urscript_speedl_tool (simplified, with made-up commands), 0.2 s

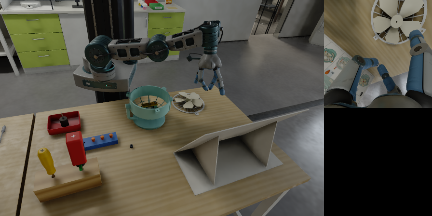R 264 500 811, 11 96 -25, 91 0 42, 4, tips 0 -12 158, 102 0 154, 0 11 158, -102 0 154. Base. Camera 654, 5 62 78, 100 -8 0

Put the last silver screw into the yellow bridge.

speedl(in_tool([-0.019, -0.074, -0.020, -0.19, -0.02, -0.68]), a=5)
rq_move(255)
set_thumb([0.000, 0.000, 0.000])
set_index([0.000, 0.000, 0.000])
set_middle([0.000, 0.000, 0.000])
set_ring([0.000, 0.000, 0.000])
set_base([0.000, 0.000, 0.00])
